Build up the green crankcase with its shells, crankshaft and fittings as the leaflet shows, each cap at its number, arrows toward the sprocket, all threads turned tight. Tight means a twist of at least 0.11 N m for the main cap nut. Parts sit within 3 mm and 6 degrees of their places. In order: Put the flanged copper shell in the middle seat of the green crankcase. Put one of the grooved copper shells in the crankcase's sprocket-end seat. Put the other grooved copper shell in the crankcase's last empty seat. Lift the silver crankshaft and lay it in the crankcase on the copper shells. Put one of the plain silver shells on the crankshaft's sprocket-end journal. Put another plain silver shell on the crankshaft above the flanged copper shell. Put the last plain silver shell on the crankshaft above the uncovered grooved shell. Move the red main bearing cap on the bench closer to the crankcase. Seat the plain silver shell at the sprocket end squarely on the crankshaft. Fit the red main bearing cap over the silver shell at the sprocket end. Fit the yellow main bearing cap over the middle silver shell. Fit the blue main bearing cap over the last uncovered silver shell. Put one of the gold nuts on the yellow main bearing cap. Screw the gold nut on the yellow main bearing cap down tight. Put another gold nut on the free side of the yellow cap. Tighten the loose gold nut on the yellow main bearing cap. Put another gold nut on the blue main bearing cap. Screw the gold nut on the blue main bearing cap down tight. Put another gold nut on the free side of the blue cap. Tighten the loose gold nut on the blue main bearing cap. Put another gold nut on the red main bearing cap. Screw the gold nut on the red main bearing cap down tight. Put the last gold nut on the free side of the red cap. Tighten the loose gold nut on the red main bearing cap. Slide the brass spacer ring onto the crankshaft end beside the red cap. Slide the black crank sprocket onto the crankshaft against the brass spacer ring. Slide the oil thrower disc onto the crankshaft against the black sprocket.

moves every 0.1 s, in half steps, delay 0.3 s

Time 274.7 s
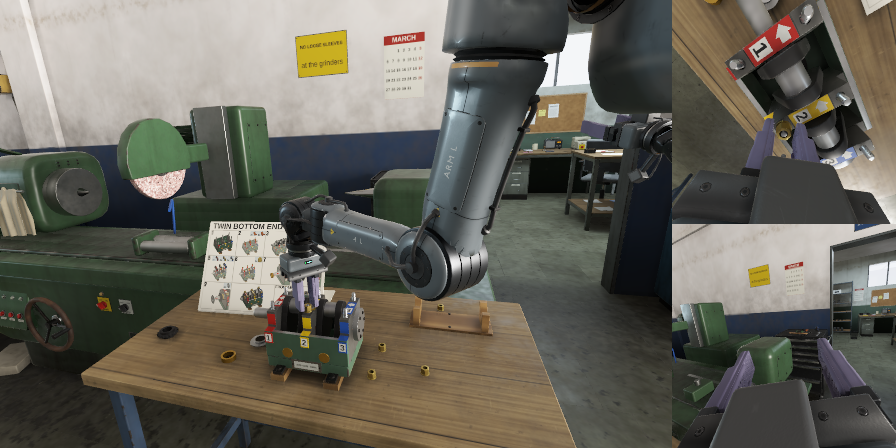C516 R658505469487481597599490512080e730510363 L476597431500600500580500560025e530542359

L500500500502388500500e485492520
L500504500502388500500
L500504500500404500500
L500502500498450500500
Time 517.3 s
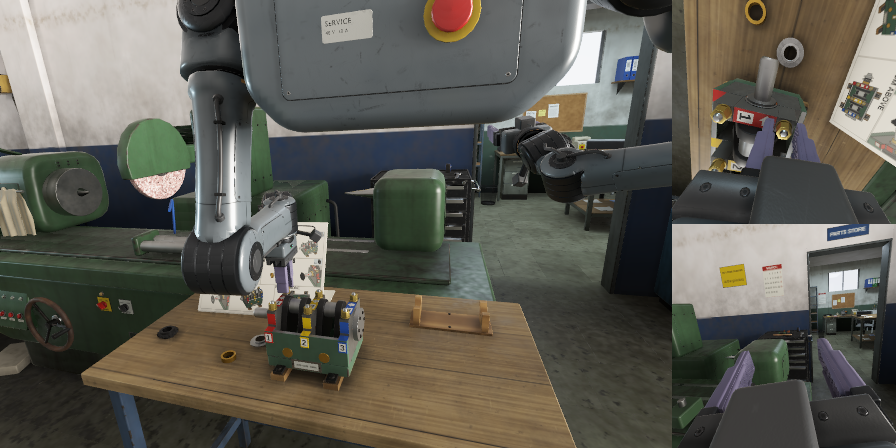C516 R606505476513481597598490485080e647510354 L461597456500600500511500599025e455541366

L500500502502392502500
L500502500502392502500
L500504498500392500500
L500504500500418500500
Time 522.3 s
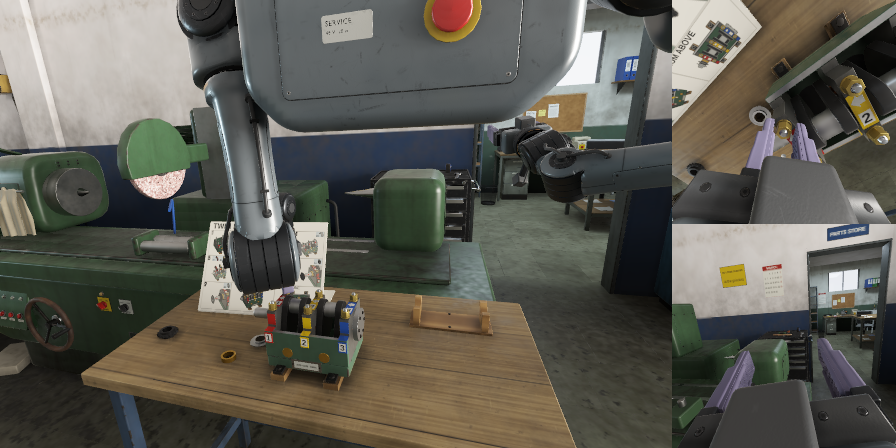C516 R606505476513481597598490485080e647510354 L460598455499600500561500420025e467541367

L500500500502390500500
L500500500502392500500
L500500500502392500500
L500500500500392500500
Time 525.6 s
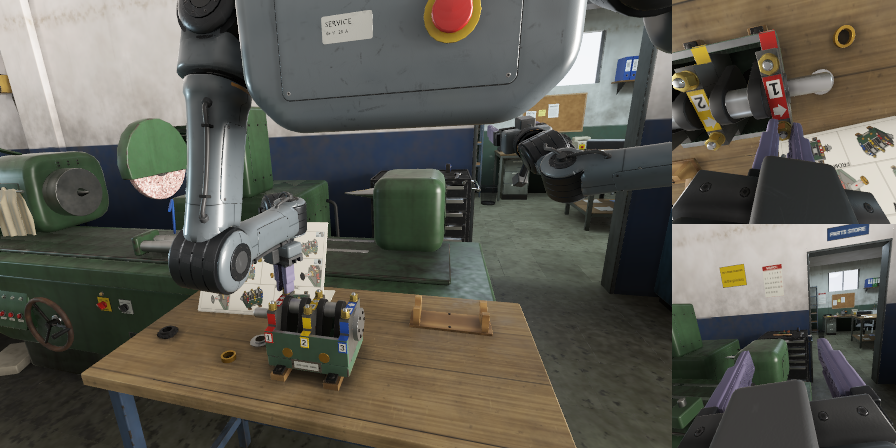C516 R606505476513481597598490485080e647510354 L461598455500600500428500569016e450541369

L500500498498606500500
L500500498498606500500
L500500498498606500500
L500500498496606499500
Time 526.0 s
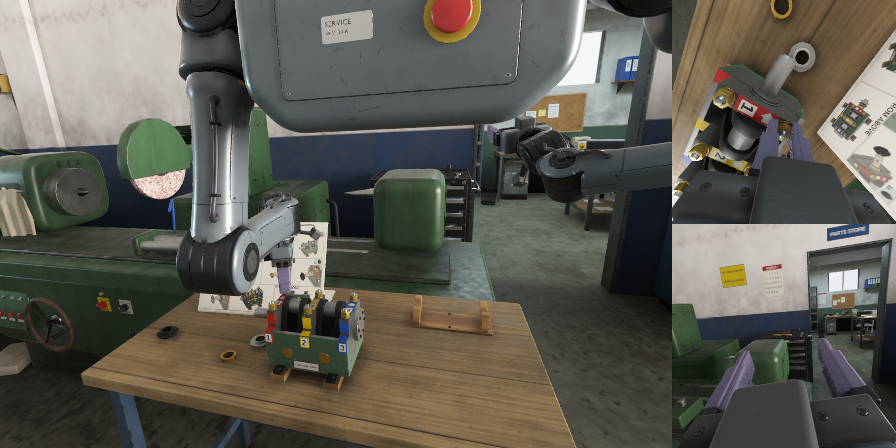C516 R606505476513481597598490485080e647510354 L460598456499600500501500600016e454541366

L500500498496604499500
L501500496498604500500
L501500496498606500500
L499500496496606499500
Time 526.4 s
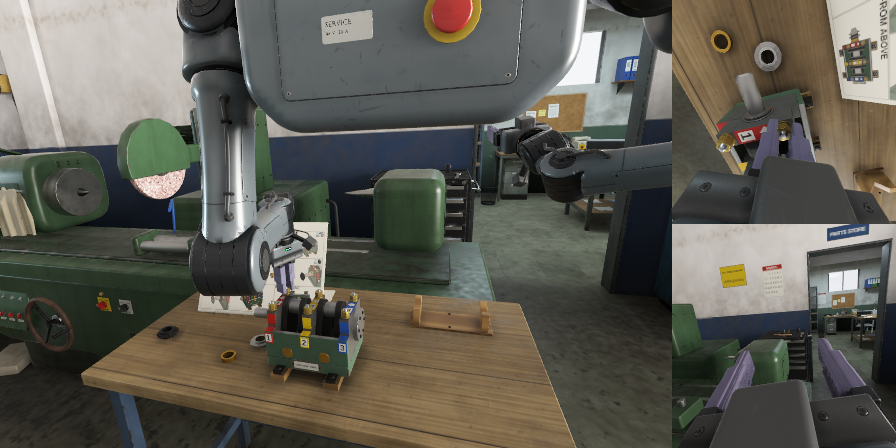C516 R606505476513481597598490485080e647510354 L461598456500600501574500567016e458541365

L499500496496606501500
L499500496498606502500
L499500496498606500500
L497500496498606502500
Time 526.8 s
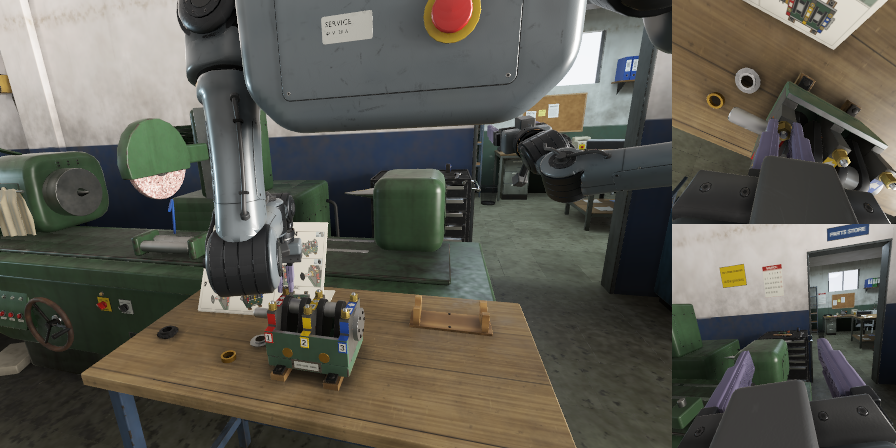C516 R606505476513481597598490485080e647510354 L461598456500600501600500492016e463541365

L496500497498598502500e522502519
L496500497498560502500
L496500497498520502500
hold
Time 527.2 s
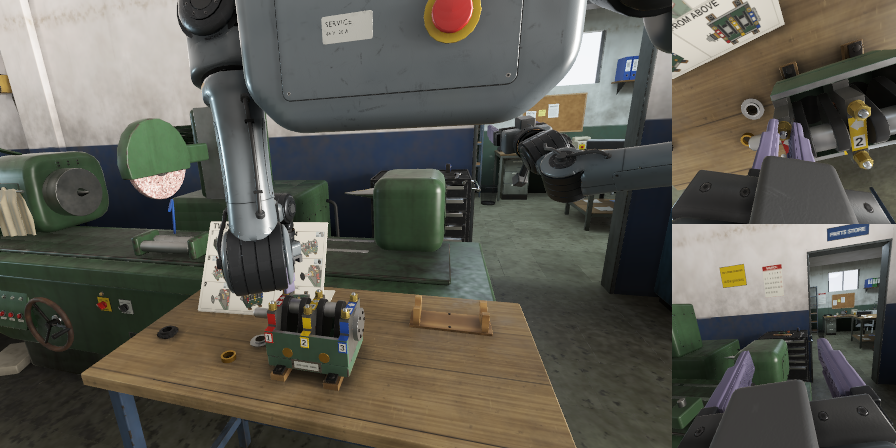C516 R606504476513481597598490485080e647510354 L461598456500600501562501422016e467541367

hold
L496500497498498500510
L496500497498498500509
hold
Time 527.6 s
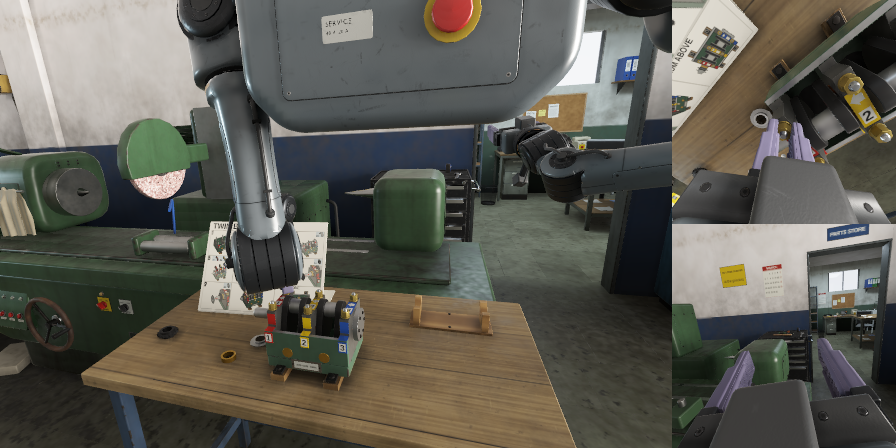C516 R606505476513481597598490485080e647510354 L461598456500600501539501408016e469541369

hold
hold
hold
L502498500500474500500
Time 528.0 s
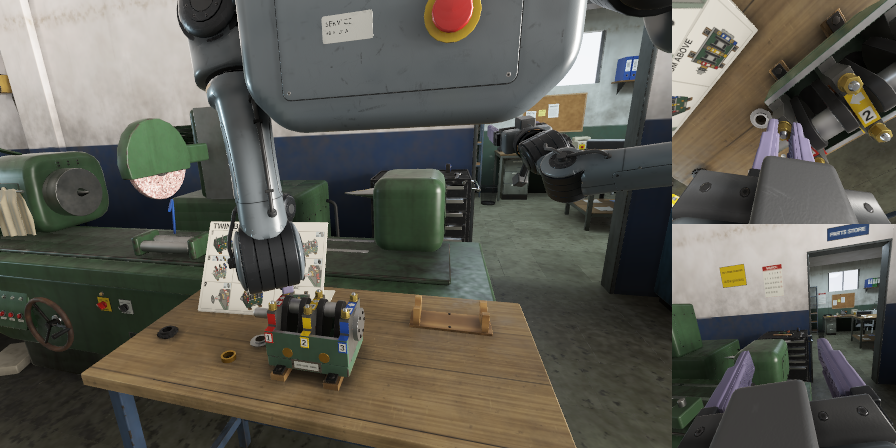C516 R606505476513481597598490485080e647510354 L461598455500600500539500408025e470541369

L500494500500430502500
L498496500500400502500
L500498500502392500500
L500498500502392500500
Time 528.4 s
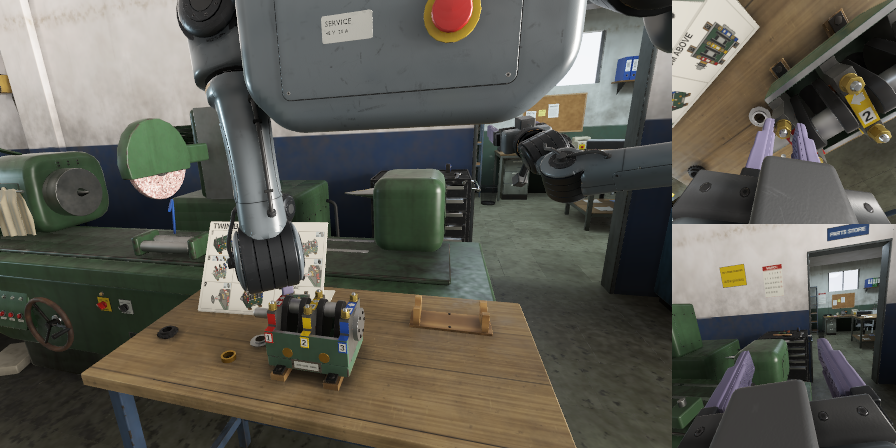C516 R606505476513481597598490485080e647510354 L461598455500600500553500415025e469541368

L500500500502392500500
L500500502502392500500
L500500500500392500500
L500500500500392500500
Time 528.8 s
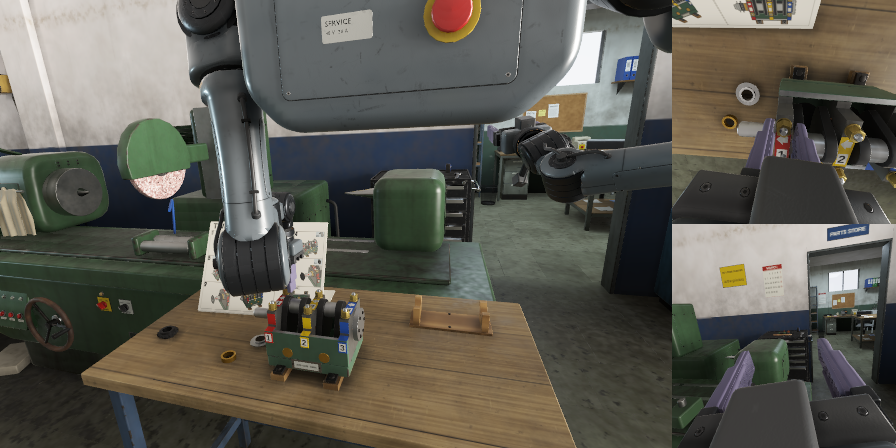C516 R606505476513481597598490485080e647510354 L461597455500600500596500472025e465541366

L500500500502392500500
L500500500502392502500
L500500500500392500500
L500500500500392500500
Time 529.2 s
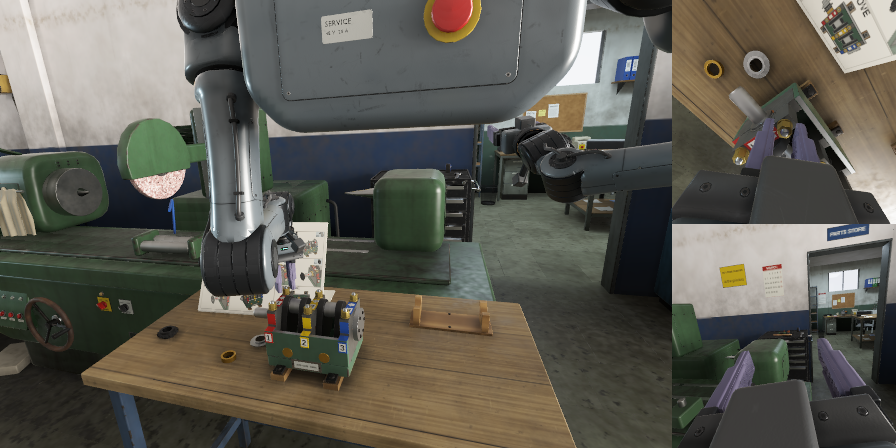C516 R606505476513481597598490485080e647510354 L460597456500600500579500561025e459541365

L500500500502392500500
L498500500502392502500
L500500500500392500500
L500500500500392500500
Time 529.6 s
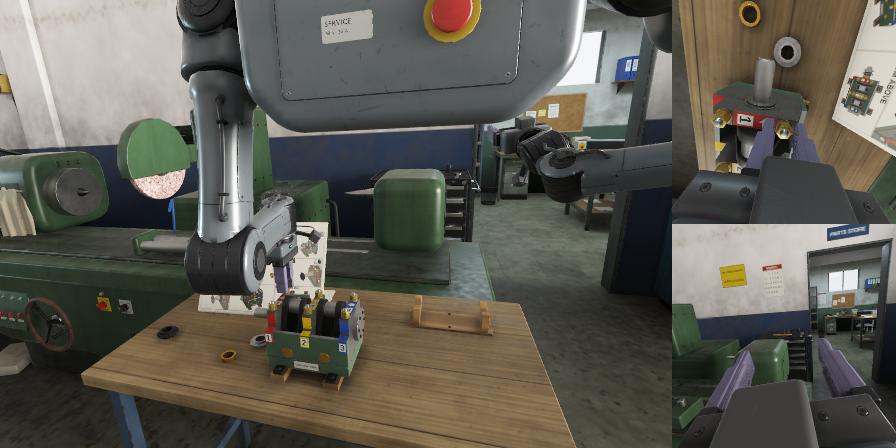C516 R606505476513481597598490485080e647510354 L461597455500600499518501598025e455541366

L502500500502392500500
L500502500502392502500e482500516
L500504500500390502500
L500504500500416500500
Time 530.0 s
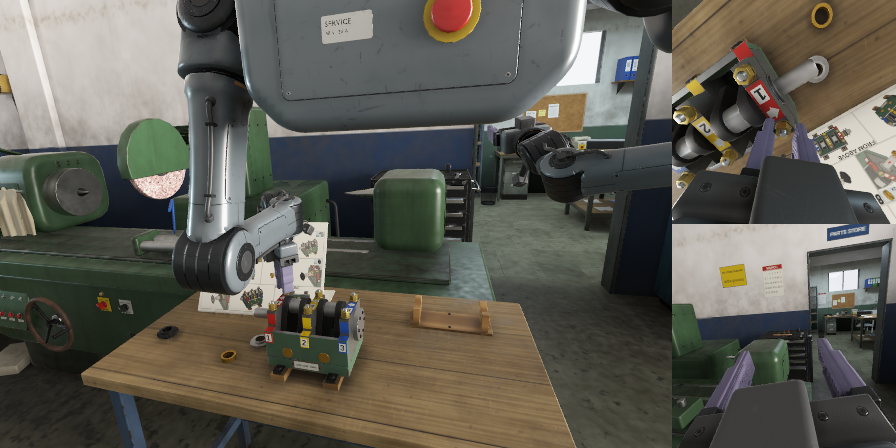C516 R606505476513481597598490485080e647510354 L460597455500600500431500573025e449541370

L500500502500462500500
L500500500500492500500
hold
hold
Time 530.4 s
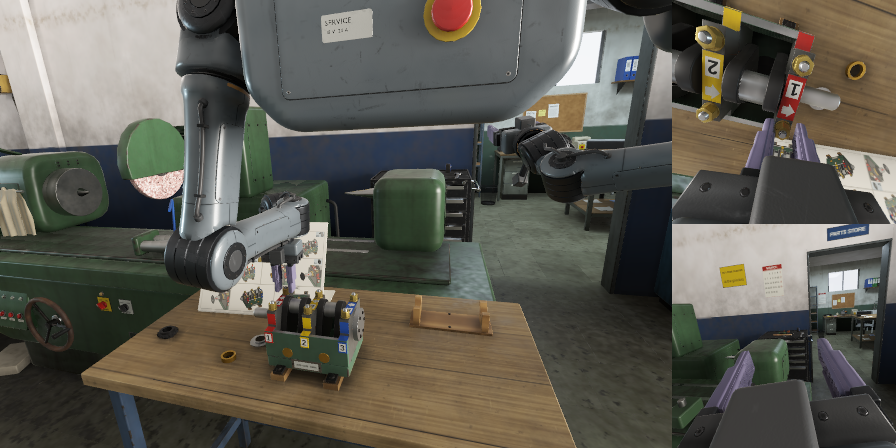C516 R606505476513481597598490485080e647510354 L460598455500600500401500512025e447541373

L500500500500500500475
hold
hold
hold
hold
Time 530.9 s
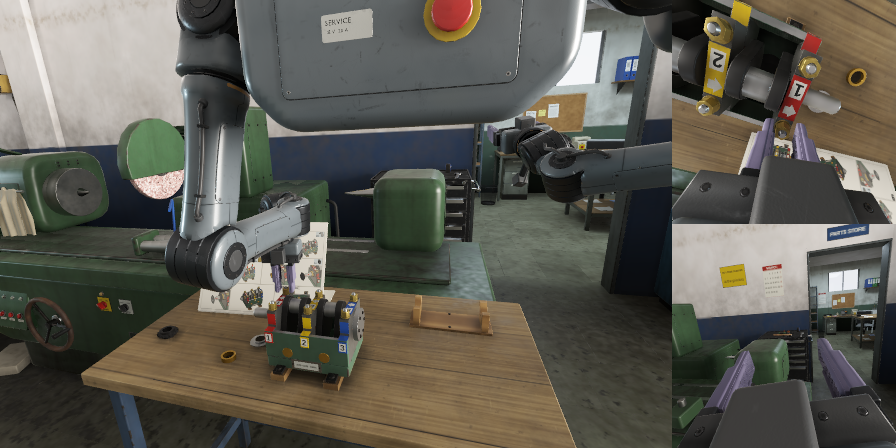C516 R606505476513481597598490485080e647510354 L460598455500600500401500511025e447541373

hold
L498500500500524500500
L498500500500566500500
L498500500500594500500
